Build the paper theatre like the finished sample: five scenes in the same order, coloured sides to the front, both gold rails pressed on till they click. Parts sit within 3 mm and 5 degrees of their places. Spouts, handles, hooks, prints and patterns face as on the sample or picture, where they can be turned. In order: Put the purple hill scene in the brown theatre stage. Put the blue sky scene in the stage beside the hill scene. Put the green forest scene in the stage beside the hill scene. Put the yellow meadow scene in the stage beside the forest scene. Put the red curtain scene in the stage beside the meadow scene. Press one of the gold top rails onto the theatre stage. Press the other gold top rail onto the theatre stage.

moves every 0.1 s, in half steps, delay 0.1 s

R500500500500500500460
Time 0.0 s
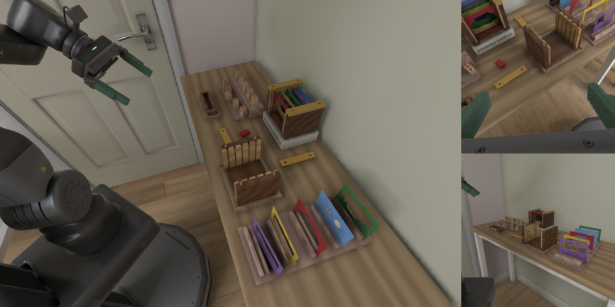C551 R437579363574565484478501402110e394497293

R503500497500502500460
R507500492500502500460
R518500480500506500460
R530500467500510500460
R546498451500516500472
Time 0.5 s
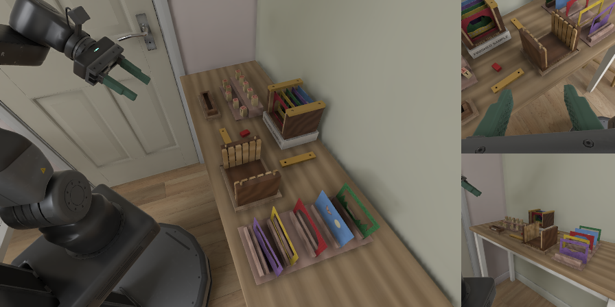C551 R440579360574565481475501403047e394497292

R560498436499520498500
R570500425499524498500
R574500419499526498500
R577498416499526498500
R577498414499526498500
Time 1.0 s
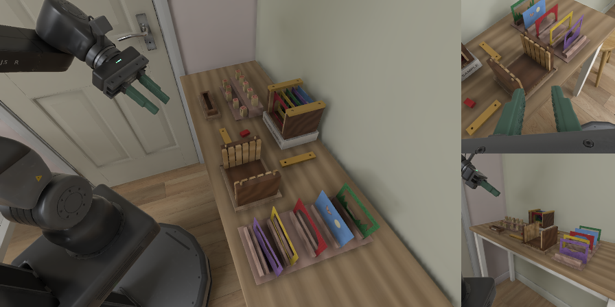C551 R458579341569564466455501411029e391498286

R577502414499528498500
R577506416499528498500
R578518419499526498500
R578532419497526497500
R577548416496526499500
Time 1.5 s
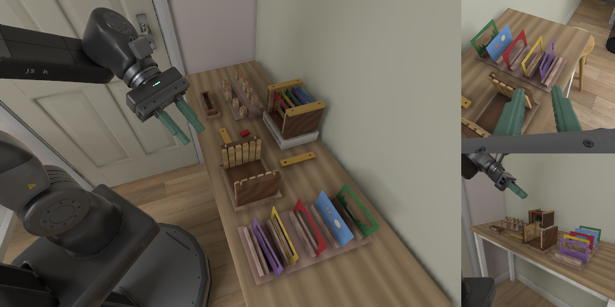C551 R479582318558563449434501425029e387497293

R577564416498528499500
R577576416499528498500
R578584419497526497500
R573588421497524497500
R568588424498524499500
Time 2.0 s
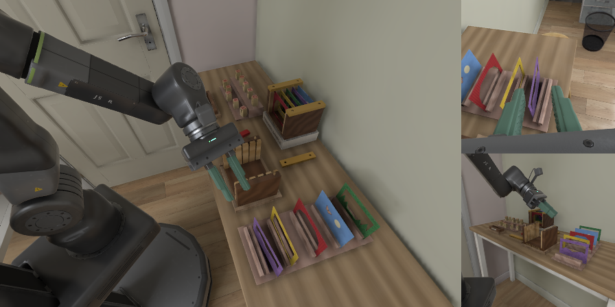C551 R499601295544562435417500444029e411499310

R558584436498522499500
R548580450499516498500
R531568465501510498500
R516554482500506500500
R506536493
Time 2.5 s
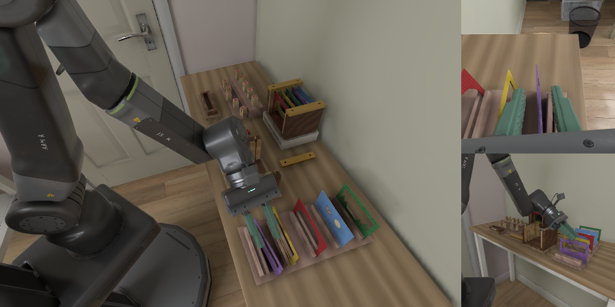C551 R513623280533561428409500459029e445511314

R502520499
R498508499501500498500
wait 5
R498498501
hold
hold
R498498501500500500470
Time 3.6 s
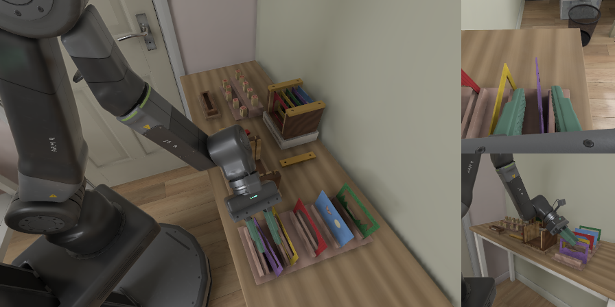C551 R513626280533561428409500459029e448513315

hold
hold
hold
hold
hold
hold
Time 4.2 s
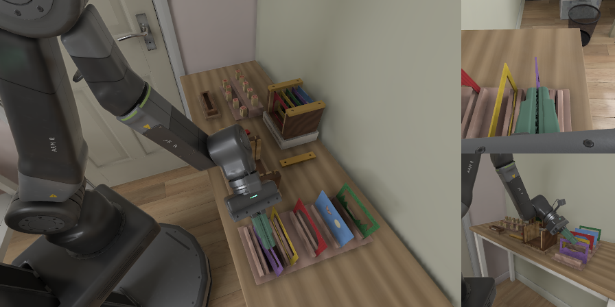C551 R513626280533561428409500459001e448513315

R496494499
R496486499
R498466499
R498442501
R497418503
R497402510
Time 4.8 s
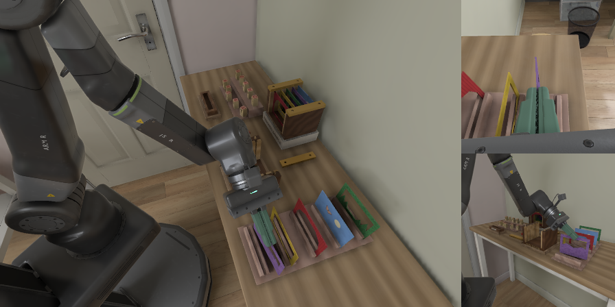C551 R513619280533561428409500459001e442509314

R498402522500502500500
R498414537
R496438557498504499500
R495464576498506499500
R495484588500506500500
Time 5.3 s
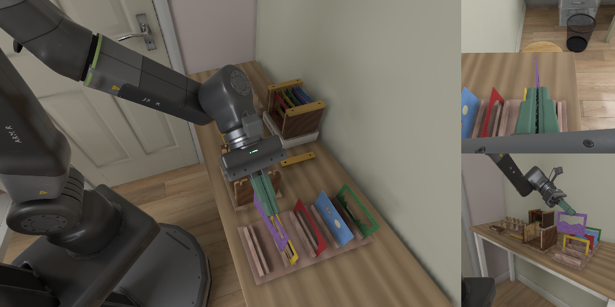C551 R512596288532561427408500460001e426503313

R493494594500506500500
R492498598500506500500
R494500598500506500500
R493500594500506500500
R493500590500506500500
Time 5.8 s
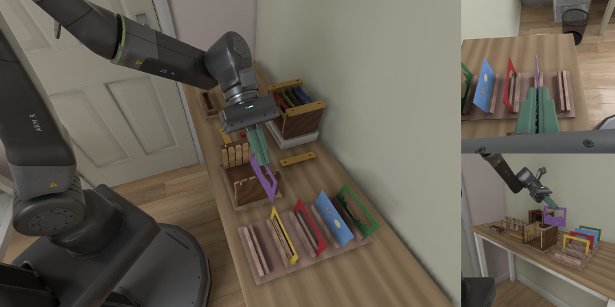C551 R511594314528560425406500465001e429506325

R495500576500506500500
R495500559
R496500541502502501500
R496500522
R498500508
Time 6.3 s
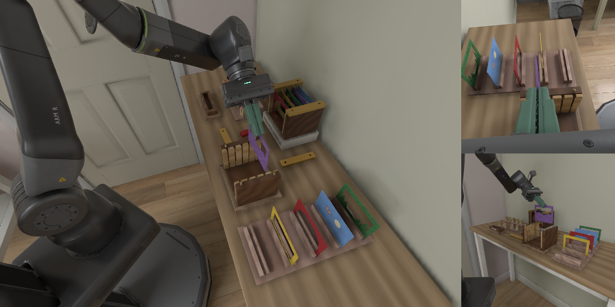C551 R510594333524561424405500469001e432510335

hold
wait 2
R498498499
R498500499
R498506499
R499512498
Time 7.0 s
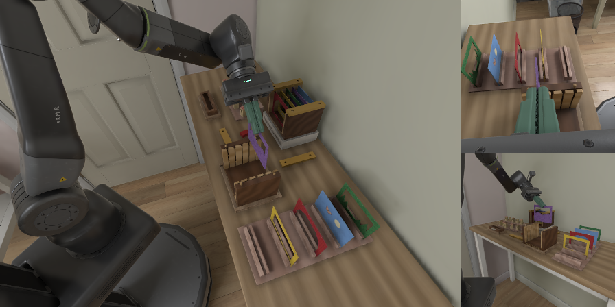C551 R510595335524561425405500469001e432510336

R499518498
R499520498
R498520499
R498518499
R498524499
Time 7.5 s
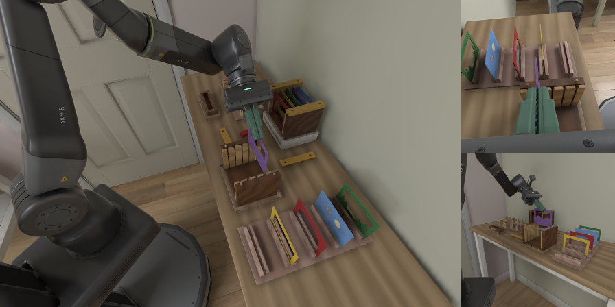C551 R510600334524561424405500469001e434512337

R496530499
R496540499
R499548498
R499552498
R498550499500502500500
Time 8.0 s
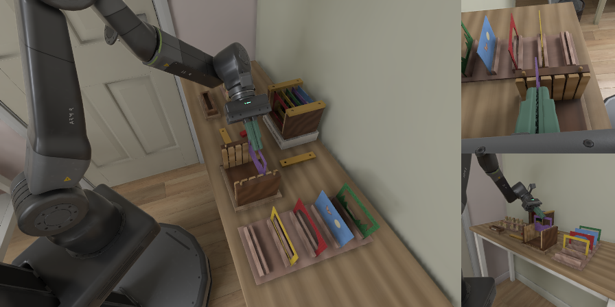C551 R510611334524561424405500469001e438515341

R498542499
R498534499
R498526499
R498518499
R498510499
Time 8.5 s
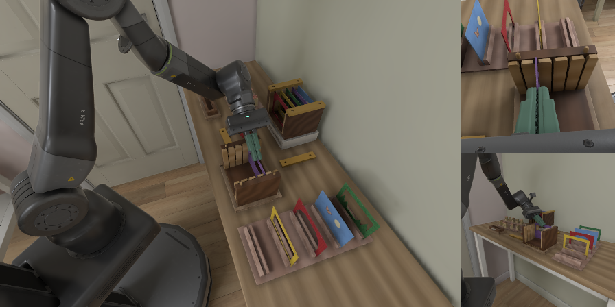C551 R510621334523561424404500470001e443520345

R498504499
hold
hold
R498500499500498500514
hold
R498500499500500500500
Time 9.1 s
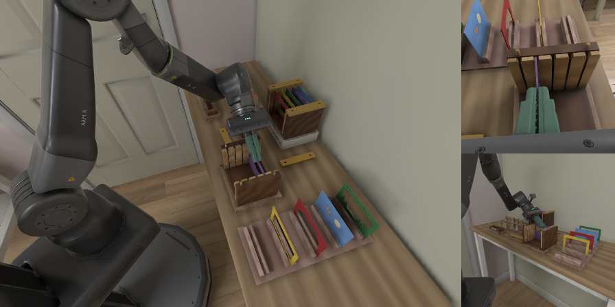C551 R510622334524561424405500470001e443520346

hold
R499496498
R497488497
R496478499
R498468499
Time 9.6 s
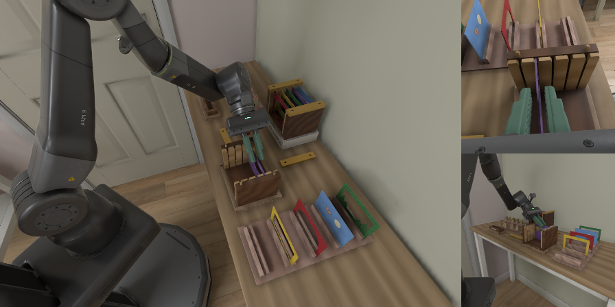C551 R510621334524561424405500470014e443520345

R498462499
R498466499
R499474498
R504488495
R510496488
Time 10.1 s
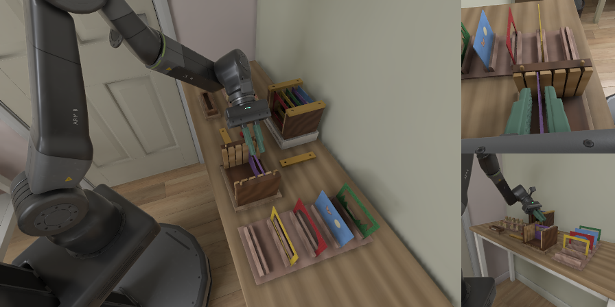C551 R510613334524561424405500470014e439517342

R521498477498500499500
R535498466
R551498453498500499500
R565498442
R574498434497500497500
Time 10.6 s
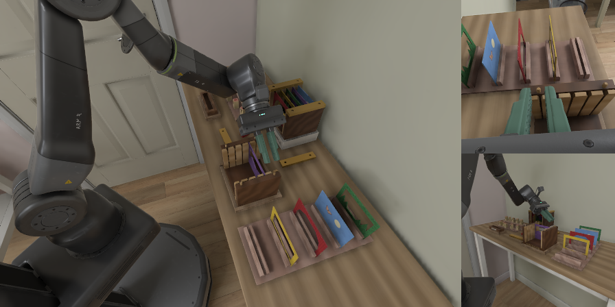C551 R521613325524560423405499470014e444518339

R577496431
R577498429496500499500
R577498431
R572498433
R566496440497498497500
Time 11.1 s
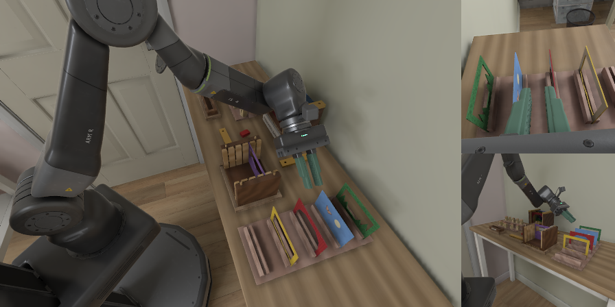C551 R542613307524558422404499471014e458524331

R552500451
R538506463
R523514478
R512526489
R504534495498500499500
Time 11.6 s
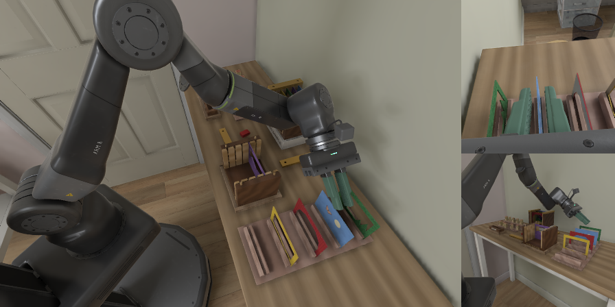C551 R554616296525557421405500470014e466529326

R499538498
R498536501
R496528501
R496518499
R498508499
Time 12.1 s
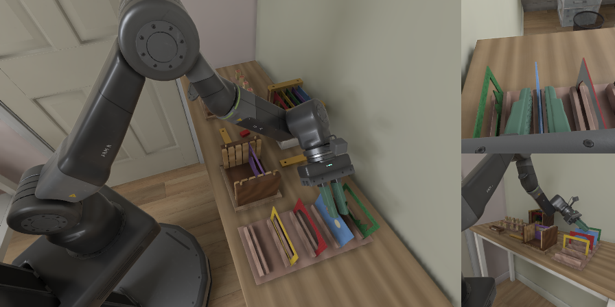C551 R554625296525556421405500470014e471534327

R498502499
hold
hold
hold
R498498499500500500485
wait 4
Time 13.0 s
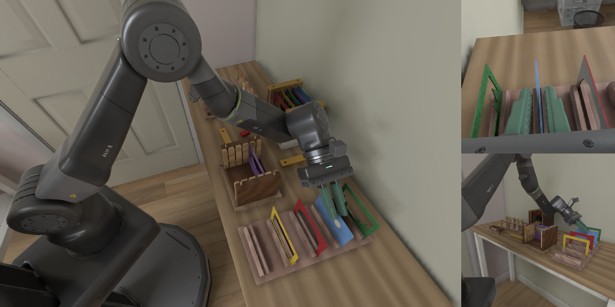C551 R554626296525556421405500470004e471535327

hold
hold
R498492499
R498484499
R496466499
R496442499
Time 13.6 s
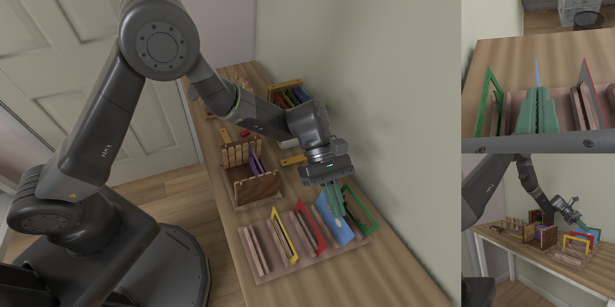C551 R554624296525556421405499470001e471534327

R493418502
R492402506
R481402515
R471414527
R456438543
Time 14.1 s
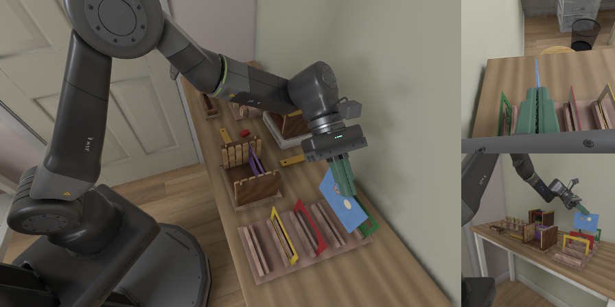C551 R551601298525556421405500470001e461525325

R444464555
R435482564
R430492569
R427498570
R427500572
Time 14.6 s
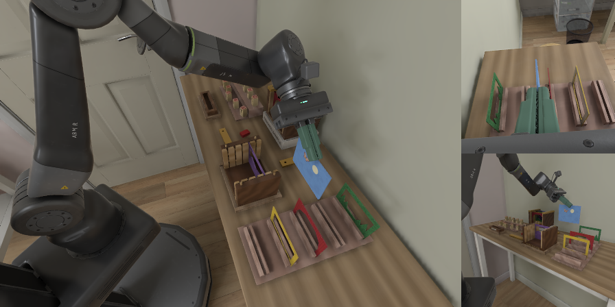C551 R536594315525556421405500470001e449517330

R430498569
R433498566
R442500556
R454500543
R469500528
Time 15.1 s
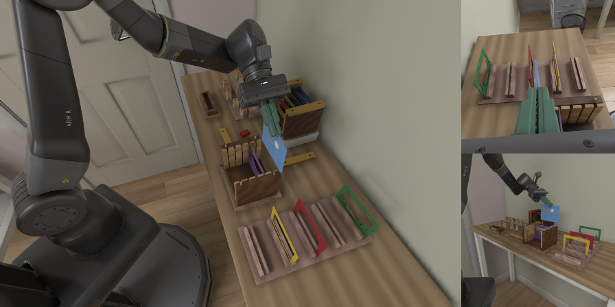C551 R519594333525556421405500470001e439514337

R483500516
R490500505
hold
R498498499
hold
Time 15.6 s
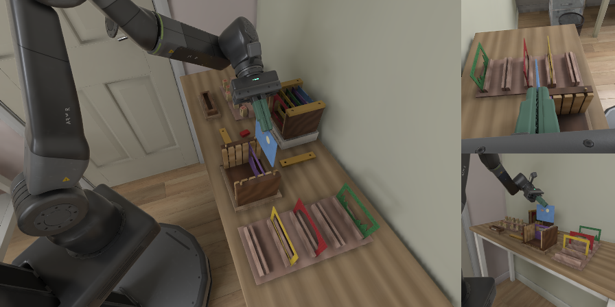C551 R515594336525556421405500470001e436514339

R498498499501500498500
hold
R498500499
R498506499
R499514498
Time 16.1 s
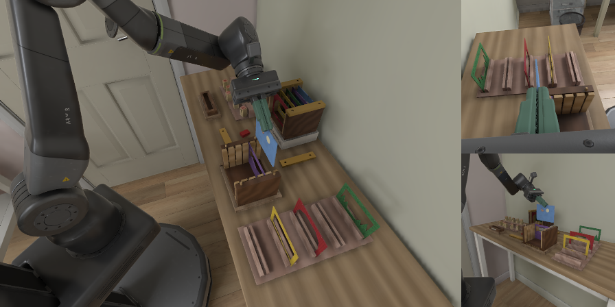C551 R515595336525556421405500470001e436514339

R499518498
R499520498
R498518499
R498518499
R498522499
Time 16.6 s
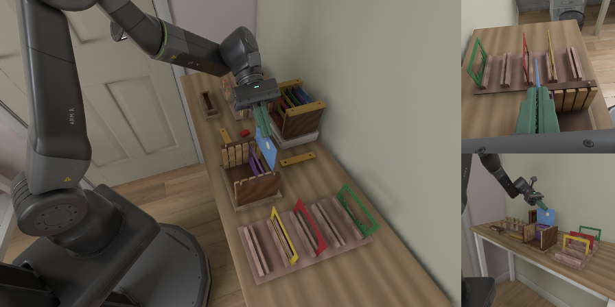C551 R516600336525556421405500470001e438515341

R498530499
R498540499
R496548499
R498550499
R498548499
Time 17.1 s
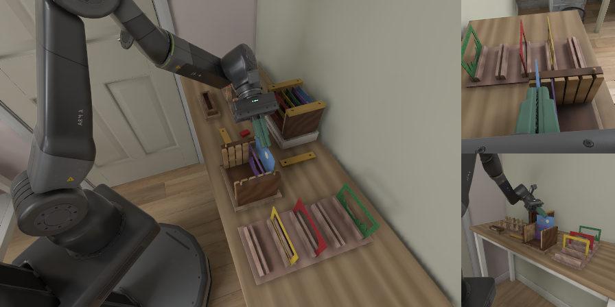C551 R515611336525556421405500470001e442519344

R499544498
R499536498
R498526499
R498516501
R498510499
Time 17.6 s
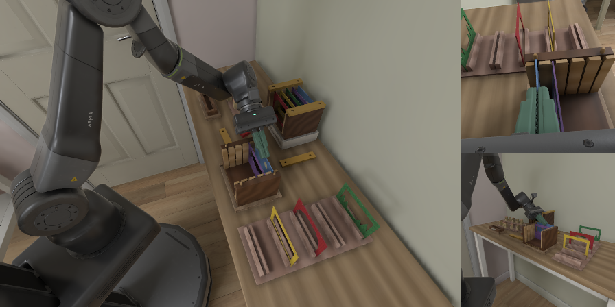C551 R516621336525556421405500470001e446523348

hold
R498500499
hold
hold
R498500499500500500514
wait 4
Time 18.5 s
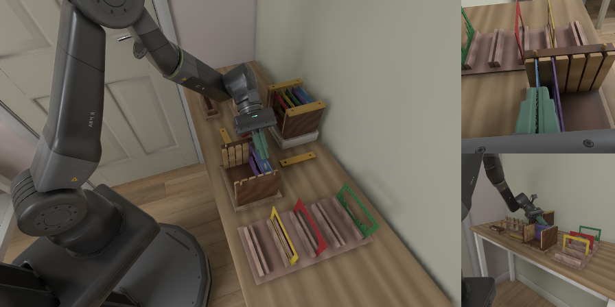C551 R516622336525556421405500470002e447524349

hold
R496494499
R496488499
R498480499
R499470498
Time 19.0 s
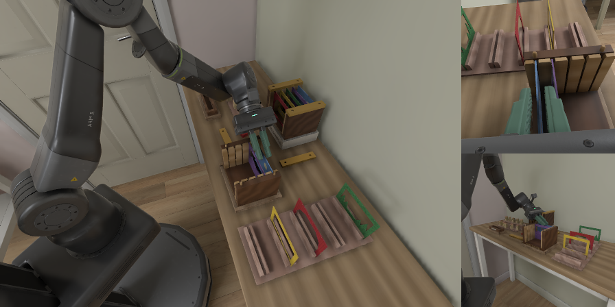C551 R515621336525556421405500470014e446524348

R499462498
R504466495
R513476491
R529488479
R545496467
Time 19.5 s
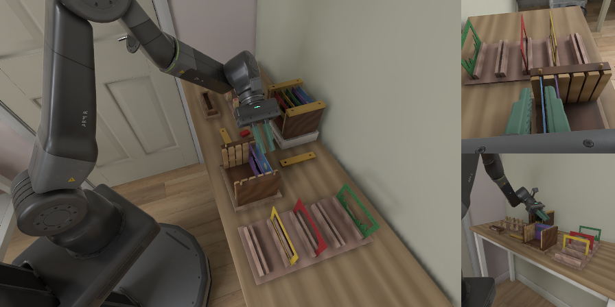C551 R518613335525556421405500470014e444521345

R565498456
R580498446
R591498439
R596498436499498498500
R596498436
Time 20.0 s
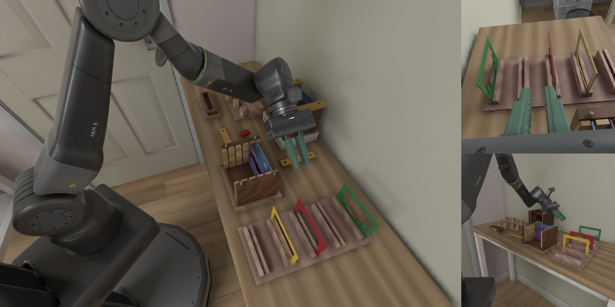C551 R539613321525556421405500470014e455525339

R596498436
R591498439498500499500
R583498445
R567500457
R549504467499498498500
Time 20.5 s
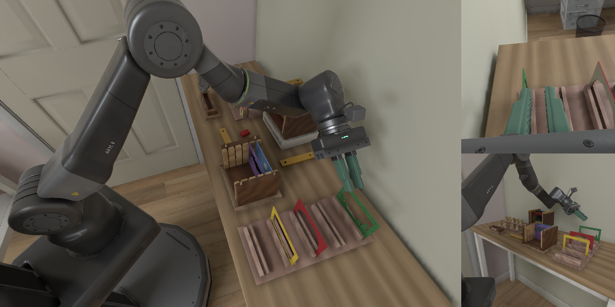C551 R564613305525555420404500470014e471536332

R531514480
R515526490
R505534497
R499538498
R496534499
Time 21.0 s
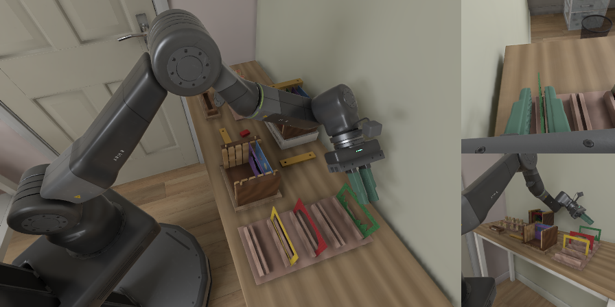C551 R570620301526555420405500470014e477543330

R496528499
R498516499
R498508499
hold
hold
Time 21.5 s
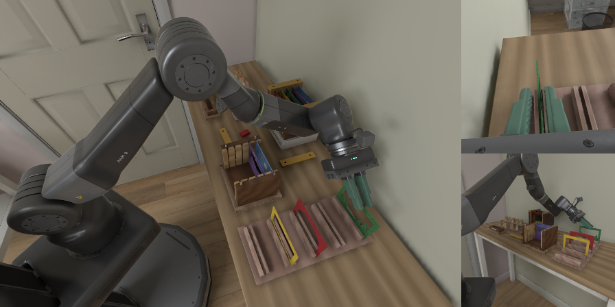C551 R570626301526554420405501470014e479546330

R498498499500500500485
hold
hold
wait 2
R498492499
R498484499
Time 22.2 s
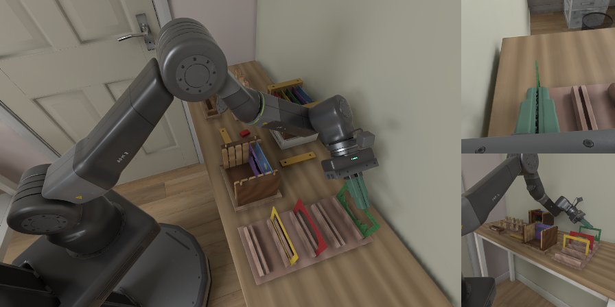C551 R570626301526554420405500470001e479546330

R498466501
R498442501
R494418500
R487400502
R474400509
